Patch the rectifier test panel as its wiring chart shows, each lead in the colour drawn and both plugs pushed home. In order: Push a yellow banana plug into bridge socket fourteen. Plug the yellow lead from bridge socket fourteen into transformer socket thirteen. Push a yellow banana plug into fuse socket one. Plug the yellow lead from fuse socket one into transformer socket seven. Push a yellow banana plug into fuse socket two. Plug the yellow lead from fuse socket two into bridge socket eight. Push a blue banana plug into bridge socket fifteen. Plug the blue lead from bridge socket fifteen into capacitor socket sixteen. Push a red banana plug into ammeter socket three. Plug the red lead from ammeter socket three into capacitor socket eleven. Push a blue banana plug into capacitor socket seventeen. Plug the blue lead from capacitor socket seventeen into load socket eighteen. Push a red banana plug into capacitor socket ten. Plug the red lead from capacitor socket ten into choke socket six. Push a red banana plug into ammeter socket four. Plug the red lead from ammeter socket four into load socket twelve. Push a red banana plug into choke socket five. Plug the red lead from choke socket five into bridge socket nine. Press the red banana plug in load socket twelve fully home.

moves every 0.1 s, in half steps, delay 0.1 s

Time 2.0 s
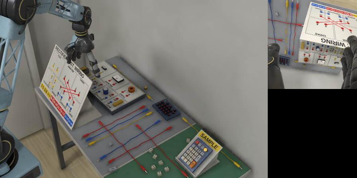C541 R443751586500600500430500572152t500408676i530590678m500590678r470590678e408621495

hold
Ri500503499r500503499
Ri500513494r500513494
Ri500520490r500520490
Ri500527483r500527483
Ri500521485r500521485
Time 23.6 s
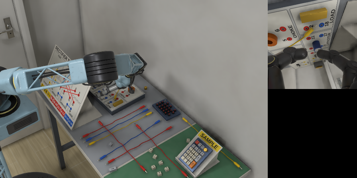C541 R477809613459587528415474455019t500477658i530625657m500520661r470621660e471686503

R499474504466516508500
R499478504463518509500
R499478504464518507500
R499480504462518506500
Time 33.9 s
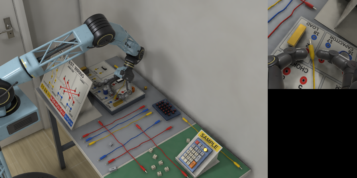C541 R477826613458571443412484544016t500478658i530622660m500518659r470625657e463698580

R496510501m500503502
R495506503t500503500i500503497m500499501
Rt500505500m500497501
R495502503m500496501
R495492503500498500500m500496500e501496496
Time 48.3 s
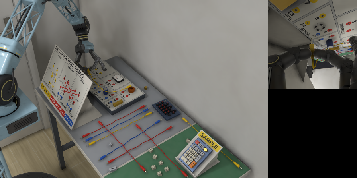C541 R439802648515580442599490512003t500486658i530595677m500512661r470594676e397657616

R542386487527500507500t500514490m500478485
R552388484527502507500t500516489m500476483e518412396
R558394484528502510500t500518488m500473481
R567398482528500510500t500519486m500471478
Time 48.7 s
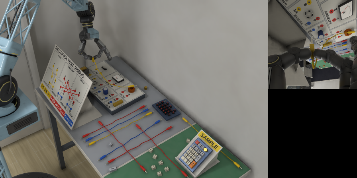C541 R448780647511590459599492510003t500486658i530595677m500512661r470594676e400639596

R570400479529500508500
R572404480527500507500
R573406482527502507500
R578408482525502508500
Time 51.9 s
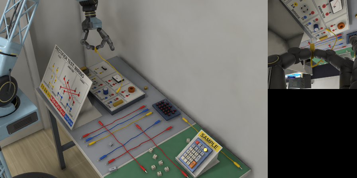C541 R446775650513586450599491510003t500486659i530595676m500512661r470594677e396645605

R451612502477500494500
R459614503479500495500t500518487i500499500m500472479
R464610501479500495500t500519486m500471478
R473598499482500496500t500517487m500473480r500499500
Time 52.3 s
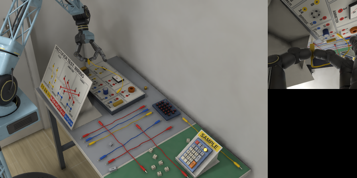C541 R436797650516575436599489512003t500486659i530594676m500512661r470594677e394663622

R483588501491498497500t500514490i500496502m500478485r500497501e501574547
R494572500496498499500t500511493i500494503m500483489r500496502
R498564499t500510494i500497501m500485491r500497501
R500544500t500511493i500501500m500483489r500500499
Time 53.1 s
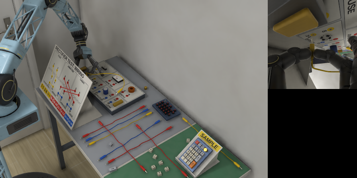C541 R433818650518570431598488514003t500486659i530593677m500512661r470593677e395678631

Rt500510494m500484491
hold
hold
hold
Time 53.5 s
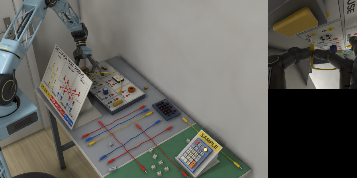C541 R433818650518570431598488514003t500486659i530594676m500512661r470594676e395678631

hold
hold
hold
R504506501487502500500
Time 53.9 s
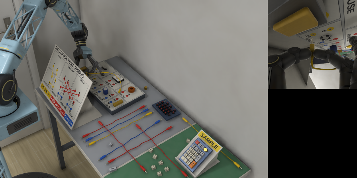C541 R433818650518570431598488514003t500485659i530594676m500512661r470594676e395678631

R508514503478502503500
R507518504480502504500t500512493i500501500m500483489r500501500
R506514502489500501500t500514492m500480487
R501508498t500511493i500499500m500484490r500499501
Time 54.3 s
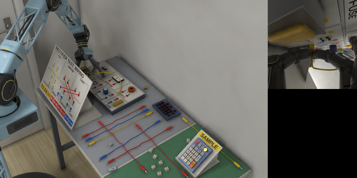C541 R434820651516563424599491513003t500486659i530595676m500512661r470594676e396687635

R500510500i500499500r500499501
hold
R501502498
Rt500512493i500501500m500482489r500501499
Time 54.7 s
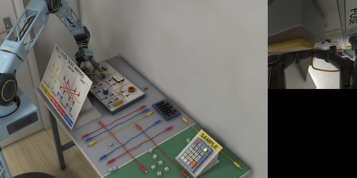C541 R434821651517562423599491514003t500486659i530594676m500512661r470594677e395689635

Rt500511493m500484490
hold
hold
R503504499511498499500
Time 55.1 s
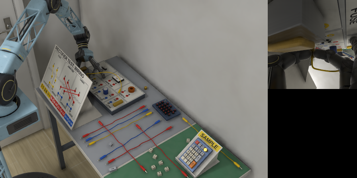C541 R434821651517562423599491514003t500486659i530595676m500512661r470595676e395689635

R504508499522498499500
R505508497532496500500m500482489
R503508499536496499500t500513491m500479486
R501508498540496499500t500515490m500476484
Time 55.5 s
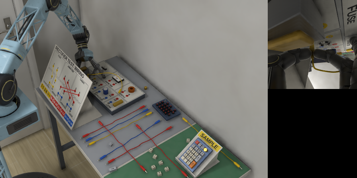C541 R435823650518573434598488514003t500486659i530595676m500512661r470595676e396678630

R501510498539496498500t500517489m500473481
R501512498530496499500t500518488m500471479
R501516498519498500500t500520486m500468475
R500520500
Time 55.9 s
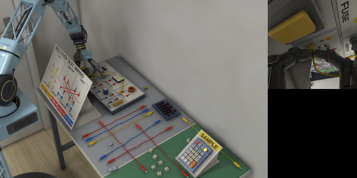C541 R435824651520585452598484514003t500486659i530595676m500513661r470595676e396668625

R500520500m500468476
R500522500
hold
hold
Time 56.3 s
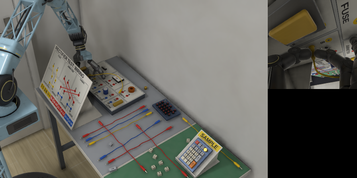C541 R434825651520586454598484513003t500487657i530595676m500514661r470595676e396668625

R503516499
hold
Rt500510494m500482489
R503510499t500500501m500499500
R503508499t500499500m500500501
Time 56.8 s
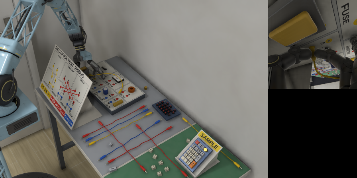C541 R434826651521587454598483513003t500487657i530595676m500514662r470595676e395668625

R503506499m500501500
R501502496e512500496
R501500498t500499500
R499494504t500497500m500503500
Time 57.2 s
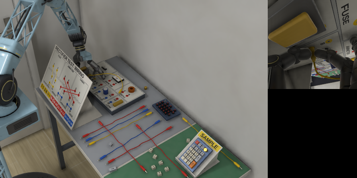C541 R434826651521587455598483513005t500486657i530595676m500515662r470595676e396668624

R492484516t500493500i500508496m500507499r500510495
R489470528t500493500i500515491r500517491
R487458532i500521487m500504499r500517490
R486444529i500516489m500501499r500516489
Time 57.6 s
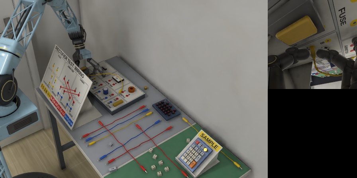C541 R433822654521587454598484513017t500480657i530605671m500521661r470607670e395666624

R486432529i500512492m500499499r500513491
R490440524t500499501i500508494r500509493
R494468511500500500500i500506495r500506495
hold
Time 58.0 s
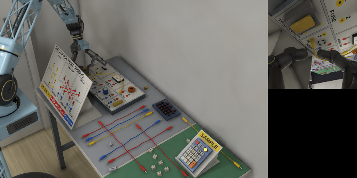C541 R430810660521587455598484514019t500478657i530622660m500520660r470622660e392661621

Rr500503497
Ri500501499r500505496
hold
R500500500r500503497
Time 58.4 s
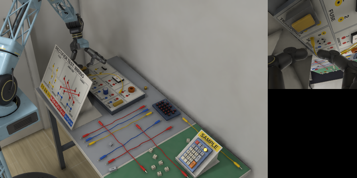C541 R430810660521587455598484514019t500478658i530624657m500520660r470623659e392661621

R522496486500506500500
R561488462500516500500
R594484439500526500500e560488467
R605484432502530501500e567492463
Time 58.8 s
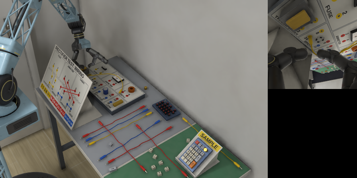C541 R438808655518587453598484507019t500478658i530624657m500520660r470624657e398660618

R602490435501528498500e564500467
R601496437499528497500e560508472
R602502435499528497500
R605506432498528499500
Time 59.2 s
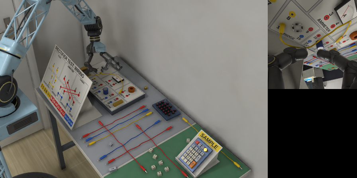C541 R458807642509587451598483487019t500478658i530624657m500520660r470624657e411661612

R600516434496528499500
R596524441497526497500
R580538451497522497500
R559548463497516497500
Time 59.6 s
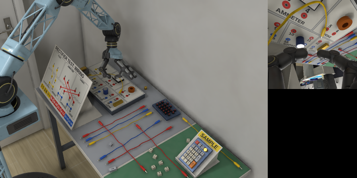C541 R478810629500586448593481469019t500478658i530624657m500520660r470624657e423668609

R533556477498510499500
R514558490
R506546496
R500524500
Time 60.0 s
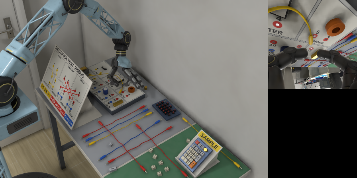C541 R484821625496585447591481463019t500478658i530624657m500520660r470624657e428677611

hold
R498498499501500498500
hold
R500500500
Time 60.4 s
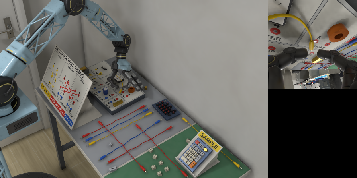C541 R484823625497585447591480463019t500478658i530624657m500520660r470624657e428677612

R499502502
R499510502500498500500e507506498
R502520501
R503526499
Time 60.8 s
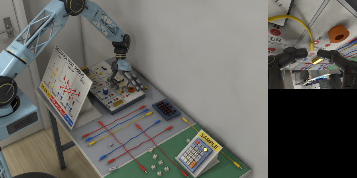C541 R484825625498585447591480464019t500478658i530624657m500520660r470624657e429679611

R503522499
R500512500
R501508498t500501501m500498500
Rt500504501m500495500
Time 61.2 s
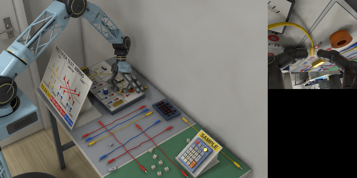C541 R484827625497585447591481464018t500479657i530624657m500520660r470624657e430680612

hold
R503508497m500495500
Rt500503501m500495500
Rt500503501m500495500
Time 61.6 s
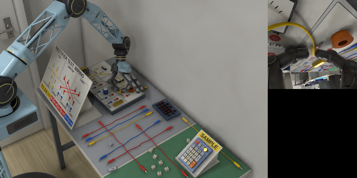C541 R484827626497585448591481464010t500481657i530624657m500514660r470624657e430680612

Rt500504501m500499500
Rm500501500
Rt500504500
Rt500504500
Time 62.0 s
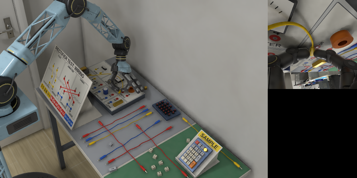C541 R484827626497585448591481464007t500483657i530624657m500513660r470624657e430680612

Rt500504500
Rt500504501
hold
Rt500499501m500499500
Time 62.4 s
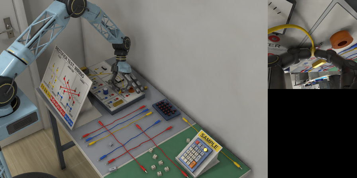C541 R484827626497585448591481464005t500486657i530624657m500514660r470624657e430680612

Rt500505497i500497503m500487493r500497503
Rt500512492i500494505m500477485r500493506
Rt500517489i500493506m500471479r500493506
R501504498i500492506r500492506
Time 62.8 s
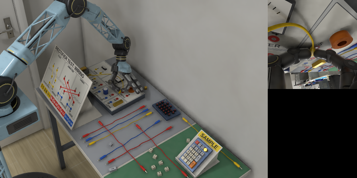C541 R484827626497585448591481464004t500485657i530619661m500513660r470619662e430680612

R501502498t500518488i500492506m500471479r500492506
Ri500492506r500492506
R501500498i500492505r500492505
R501494498i500492505r500492505
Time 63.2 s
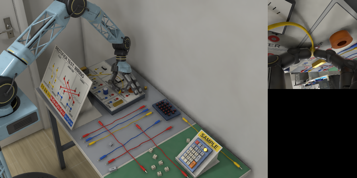C541 R484827626498585448591480464003t500485657i530610668m500512660r470610669e429680612

R501484498i500492505r500492504
R501470498t500516490i500492505m500475483r500492505
R501462498t500513492i500491504m500480487r500491504
R500472500t500509494i500492504m500485491r500491504
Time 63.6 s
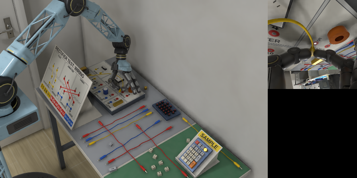C541 R484822625498585447591480464003t500486658i530599674m500512660r470599675e428677611

Rt500509495i500494503m500486492r500495502
Ri500496502r500496501
Ri500498500r500499501
hold
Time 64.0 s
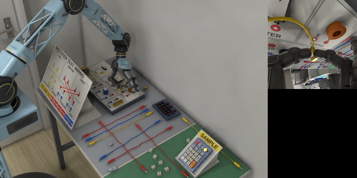C541 R484821625498585447591480464003t500486658i530593677m500512660r470594677e428676611

hold
R491476503510490508500
R478454508520480515500
R471436511527476520500t500510493i500502500m500485491r500501499
R466440512529476520500t500512492m500482489
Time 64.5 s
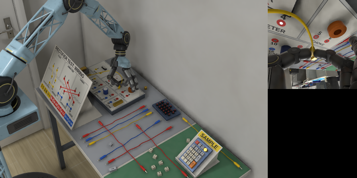C541 R481815626496589454595489471003t500486658i530593676m500512660r470594677e428666603

R462444519529474520500t500513491m500479487
R456444519528474518500t500515489m500476484
R451446521528474516500t500517488m500473482
R448450523528474516500t500519486m500471479
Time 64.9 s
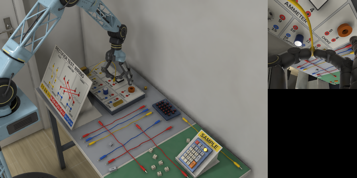C541 R473804630492595471599505488003t500486658i530595676m500512660r470595676e427652590

R446452522528474516500e501448427
R446452522529474514500
R446452524532474513500
R445452526532472511500
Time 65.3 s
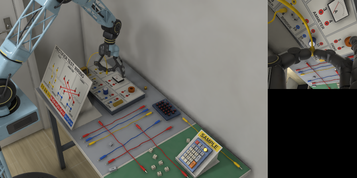C541 R463795636487598488599514509003t500486658i530595676m500512661r470595676e426642576

R445452526533472509500
R446454524531474508500
R446460524531474508500
R449470525533474509500
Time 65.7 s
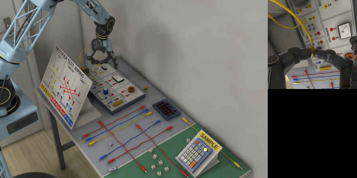C541 R451785641482598506594515531003t500486658i530595677m500512661r470595676e424635564

R453486526534476511500
R457502528533478513500
R459514528533478513500
R459520528535478514500
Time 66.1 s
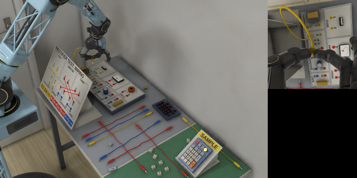C541 R442783647474593524586512549003t500486658i530595677m500512661r470595676e432637554

R461522529538480513500
R461522527538480513500
R461524529539480511500
R463526528539482511500
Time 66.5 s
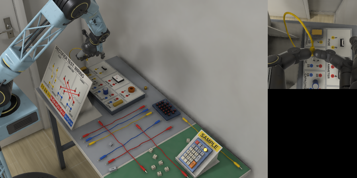C541 R433787653462583540577504564003t500486658i530595677m500512661r470595676e449650543

R469536523536488512500e593612443
R477544518533490513500e586620451
R481554513531494515500e580628455
R489562509528496516500e574636455
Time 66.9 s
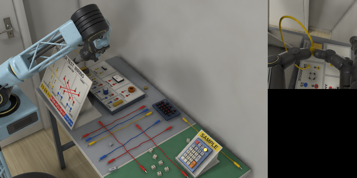C541 R427794658452569554570493571003t500486658i530595677m500512661r470595676e466672534

R492566506527498515500e567642459
R494572506521498513500
R494574504517500512500
R495574503510500508500
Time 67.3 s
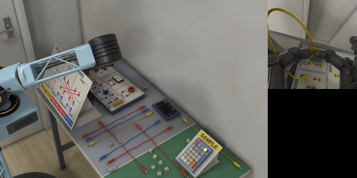C541 R425807660445555563569489571003t500486658i530595677m500512661r470595676e477699527

R498564499t500520486m500469477
R498542499502500501500
Rt500518488i500498500m500472480r500498501
Rt500515491i500496501m500476485r500495502
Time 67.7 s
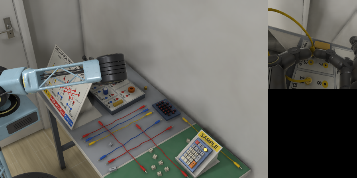C541 R425818660443551565570488570003t500486658i530595677m500512661r470595676e480711526

Rt500512493i500495502m500481489r500494502
Rt500510494i500498501m500484490r500497501
Rt500511493i500501500m500483490r500501499
R503502499r500503499
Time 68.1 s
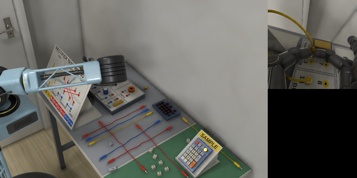C541 R425818660444551565570488570003t500486659i530591678m500512661r470590678e480711526

R504506493503500499500i500503499r500504499
R508510490505500497500
R508510488505500497500
R507510492503500497500
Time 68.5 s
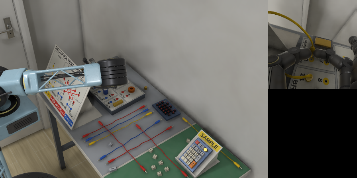C541 R426820658444550566570485570003t500486659i530593677m500512661r470594677e480713523

R503510497503500499500
R502510501
R502510501
R500508500
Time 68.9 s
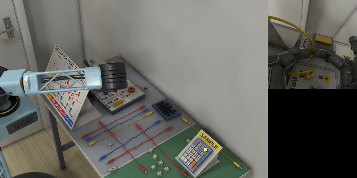C541 R427822658444549567570484570003t500486659i530594677m500512661r470594677e481716522

hold
Rt500512492i500501499m500481488r500501499
Rt500514491m500478485
Rt500516490m500475483
R500504500498500499500t500519487m500471479
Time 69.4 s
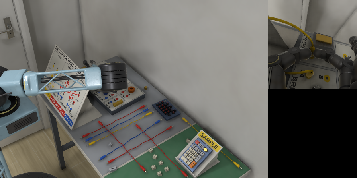C541 R427822658444549567570484570003t500486659i530594676m500512661r470595676e481716522

R501504503492502493500t500521485m500469476
R504502508485504482500
R503502509479506474500m500468476
R504502508474508470500
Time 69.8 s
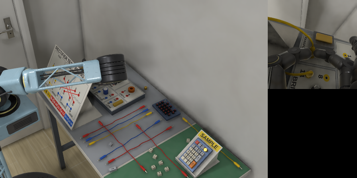C541 R427822658451560563570483570003t500486658i530594676m500512662r470595676e478704530

R503504503474508470500
R501504503474506470500
R499502502474506470500
R499502502474506470500
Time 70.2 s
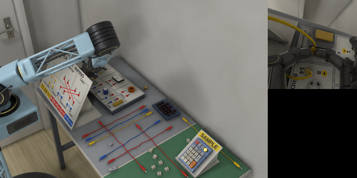C541 R427823658467578553570482569003t500487658i530594676m500513663r470595676e467679551

R499502502480506477500
R501502503
Rt500518488i500503499m500469477r500502499
R501502503t500509494i500514493m500482487r500513493
